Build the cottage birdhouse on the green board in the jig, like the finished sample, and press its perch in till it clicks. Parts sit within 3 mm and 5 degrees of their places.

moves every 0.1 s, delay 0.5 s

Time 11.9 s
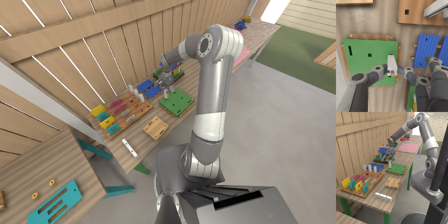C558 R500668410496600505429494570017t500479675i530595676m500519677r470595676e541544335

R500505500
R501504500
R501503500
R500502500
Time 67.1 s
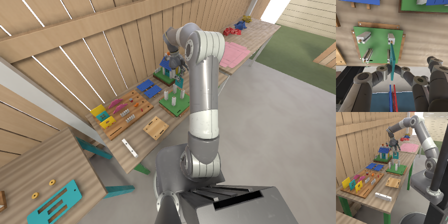C558 R525646423524596489567492574000t500489675i530599675m500512677r470595676e532548340

R499502501
R498502501
R500502500501500501500
R502502498503500502500
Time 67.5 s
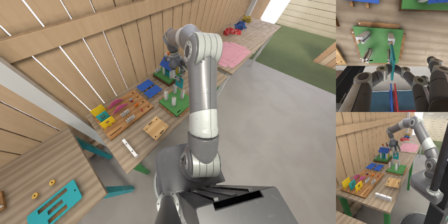C558 R525647423525596487568492573000t500489675i530599675m500512677r470595676e532550341

R503501497503500503500
R503501498
R502502498501501502500
R501502498502500502500
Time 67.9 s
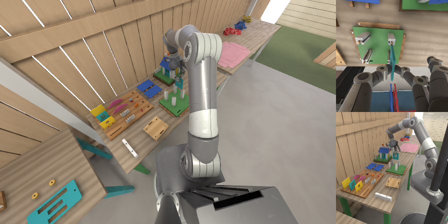C558 R525648423525596487568492573000t500489675i530599675m500512677r470595676e532550341

hold
R501500499
hold
hold
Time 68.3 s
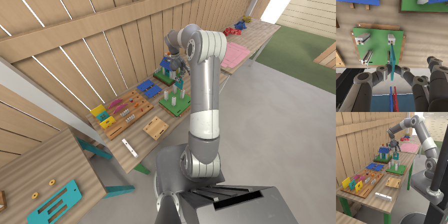C558 R526649423521597490568492573000t500489675i530599675m500512677r470595676e534547339

R500506500
R500514500
R500524501500501500500
R500531501
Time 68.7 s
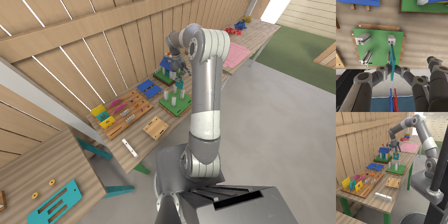C558 R526650422520598492568492573000t500489675i530599675m500512677r470595676e535546338

R500535500
R500534500
R500528500
R500520500
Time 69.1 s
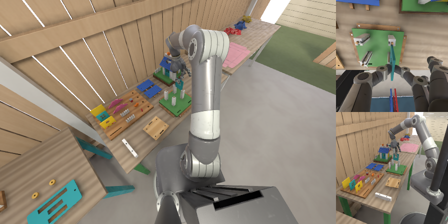C558 R526654422520598492568492573000t500489675i530599675m500512677r470595676e534549340

R500511500
R500505500
hold
hold
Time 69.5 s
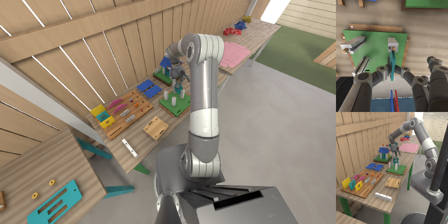C558 R526669422520598491569492572000t500489675i530599675m500512677r470595676e534554345

hold
Rt500513494m500478489
Rt500499500m500499500
R500499500t500498500m500501500
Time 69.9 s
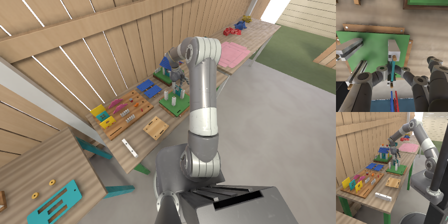C558 R526673422520598492569492572000t500489675i530599675m500512677r470595676e534555346

Rt500498500m500502500
Rt500497500m500503500
Rt500491500i500507496m500507500r500508496
Rt500491500i500514491m500507500r500516491
Ri500515491m500504500r500517490
Ri500514490r500516490
Ri500512490r500512492
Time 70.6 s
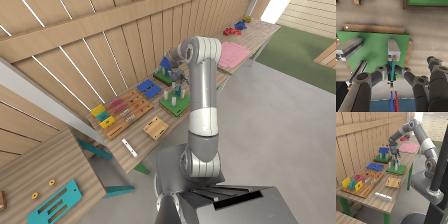C558 R526673422520598492569492572004t500487676i530599675m500514677r470595676e534555346

Ri500509492r500510492
R500499500i500506495r500507494
R500495500r500505496
R500488500
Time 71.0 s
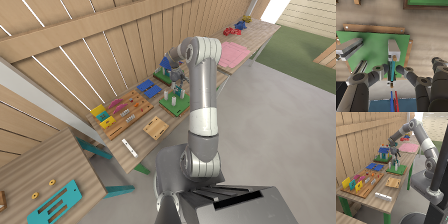C558 R526673422520598492569492572020t500478676i530613666m500521677r470611667e534555346

R496480499500499501500t500498500m500501500
R490474496499497501500
R477475489499493502500t500499500e498487488
R460480482499488503500e495485485
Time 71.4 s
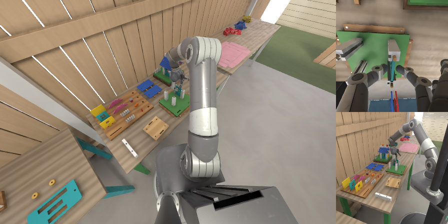C558 R526673422520598492569492572020t500477676i530624657m500521677r470623658e534555345

R449485477499485503500
R443489476499483504500
R443493476499483504500
R443494475499483504500
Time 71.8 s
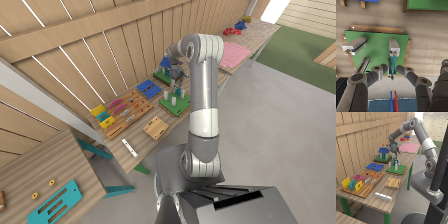C558 R523663421519598492566493575022t500476676i530624657m500521677r470625657e533550341

R443496475499483504500
R442497475499482504500e488498496
R443498475499482504500
R443499475500483504500
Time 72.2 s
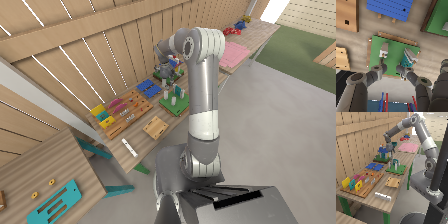C558 R500657411515599495547497588023t500476676i530624657m500522677r470625657e528544335

R443500475500483504500
R443500475500483504500
R443501476501483504500
R443502475501482504500
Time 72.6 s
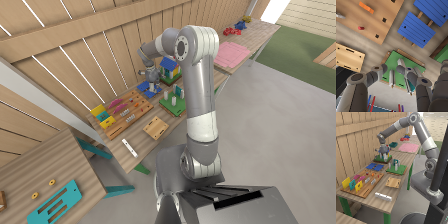C558 R475656400511599498521500598023t500476676i530624657m500522677r470625657e521543332

R442502475502482504500e479510502
R443502475502483504500e478511502
R443503475502483503500e474513501
R443504475502482503500
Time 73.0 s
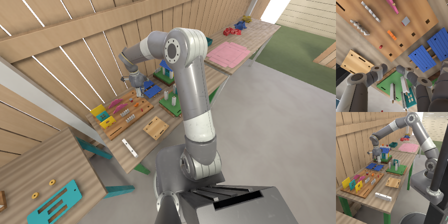C558 R449656389506600500495500600023t500476676i530624657m500522677r470625657e512544331

R443506475502482503500
R444507476503483503500
R444508476503483503500
R445509476503483503500
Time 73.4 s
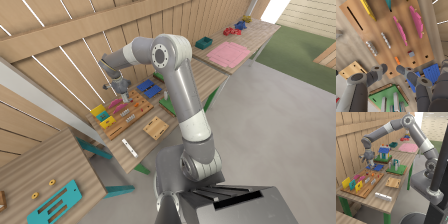C558 R424657377500600503468497595023t500476676i530624657m500522677r470625657e501549332

R453511480503486502500
R466514486502490502500
R480514492501494502500
R493511498
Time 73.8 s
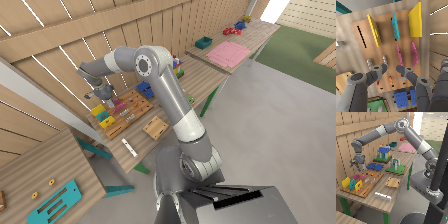C558 R398659366496600506444493582023t500476676i530624657m500522677r470625657e487558330

R500507500
R501505501
R501503501
hold
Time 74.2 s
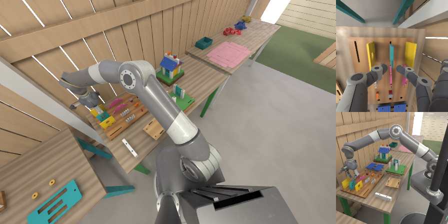C557 R381664359493599508430489570023t500476676i530624657m500522677r470625657e477565328

hold
hold
hold
R500509499t500505500m500496500e500505504
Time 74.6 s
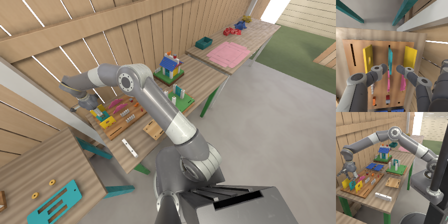C558 R379668358491599508429488569023t500476676i530624657m500522677r470625657e475568328

R501516499e499508505
R501518500e498507503
R500514500t500505500m500496500e498505502
R500508499t500505500e499503501
R501502500501499500500m500496500e500501501
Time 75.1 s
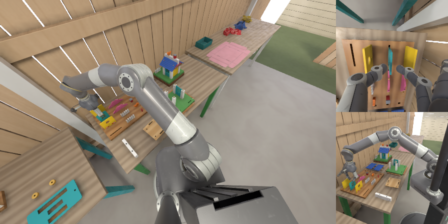C558 R379668358491599508429488569023t500476676i530624657m500522677r470625657e476568328

Rt500505500m500496500
R500499500500500500500t500505500m500496500
R500500500m500496500
R500499500t500505498m500492497
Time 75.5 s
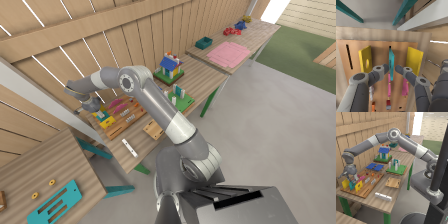C558 R379676358491599508429488569012t500482676i530624657m500517678r470625657e474571330

R500493500t500514493i500495504m500476488r500496503
R501485501t500524486i500493506m500463477r500493506
R505475504500498500500t500526485i500492506m500461475r500493506
R511468508500495500500i500492506m500460475r500492506
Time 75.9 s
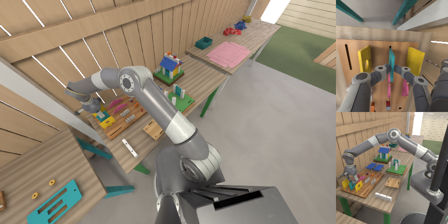C558 R379676358491599508428488569004t500487676i530624657m500513678r470625657e475571330

R522464516500491500500i500492506r500492506
R533465524500486499500i500492505r500492506
R541470529500483499500i500492505r500492505
R545475530500481499500i500492505r500493504
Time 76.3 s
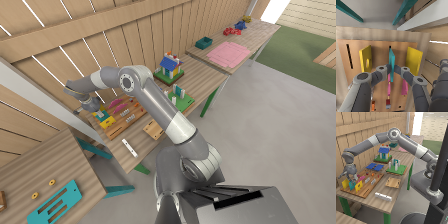C558 R379672358491599508428488569000t500489675i530620661m500511677r470621660e475570329

R547480529500481499500i500492505r500496502
R548482527500481499500i500492505r500495503e540486510
R550484525500481499500i500494503r500494503e540488509
R551486525500481499500
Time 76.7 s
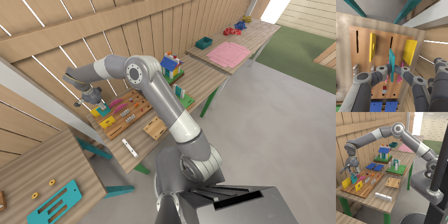C558 R390656366490599508417488555000t500489674i530609669m500511677r470611668e489558332

R552488522500481499500
R553489521500482499500i500498501r500496502
R554490519500482499500
R555491517500481499500
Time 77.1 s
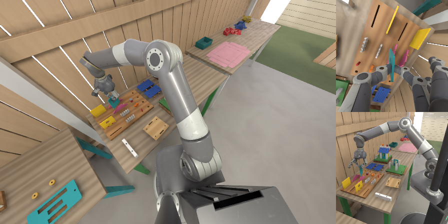C558 R408648377489599506406488532000t500489674i530601674m500511677r470604672e503552335

R556492516501481499500e539493496
R556493515501482500500
R557494513500482500500
R557495511500482500500
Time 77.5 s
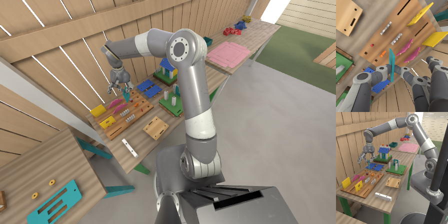C558 R434642389488599503401488500000t500489674i530597676m500511677r470598675e525545336

R557496510500482500500
R558497509501483500500
R559499507501483500500e534499489
R558500505501483500500
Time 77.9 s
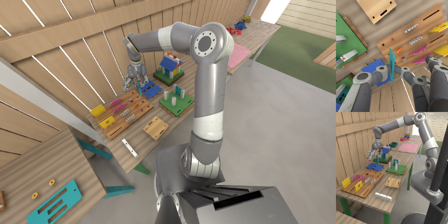C558 R456639395487599501404488475000t500489674i530596676m500511677r470596676e538542334

R554504504500485500500
R546507503500487500500
R530512502500491500500
R516515501500496500500
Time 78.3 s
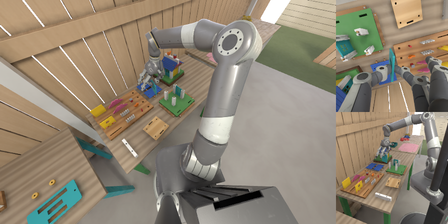C558 R485637400486599499416488447000t500489674i530596676m500511677r470596676e557540327

R505514500
R501510500500499499500
R500506500
R500504500
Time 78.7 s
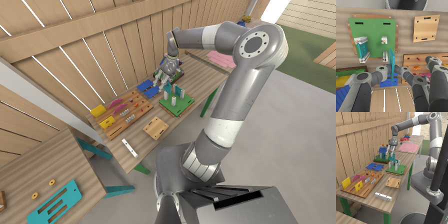C558 R507639401486599497430488429000t500489674i530596676m500511677r470596676e568541324

hold
hold
hold
hold
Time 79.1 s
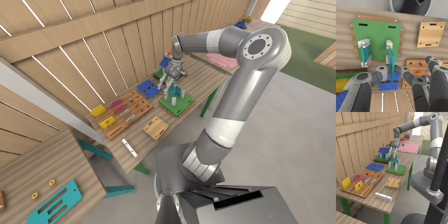C558 R509644402486599496432488427000t500489674i530596676m500511677r470596676e569543326

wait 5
R499502501500501500500
R498504502
R498504502
R499502501
R500502500
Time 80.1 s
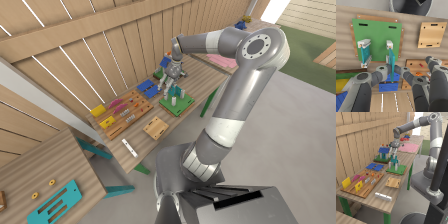C558 R509645402487599496432488427000t500489674i530596676m500511677r470596676e569543326

R500502499
R501502499
R502502498
R500502500499500499500
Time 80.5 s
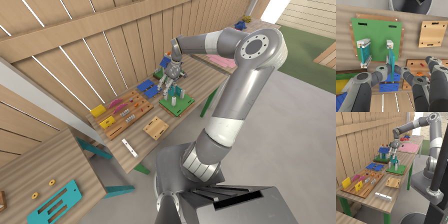C558 R509647402487599496432488428000t500489674i530596676m500511677r470596676e568544327

R498502502498500498500
R497502503497500498500
R498502502498500498500
R498502502498500498500
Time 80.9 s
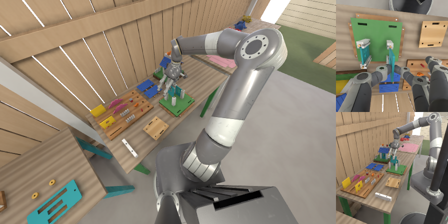C558 R509648402487599496432488428000t500489674i530596676m500511677r470596676e569544327

R498502502498500498500
hold
hold
hold
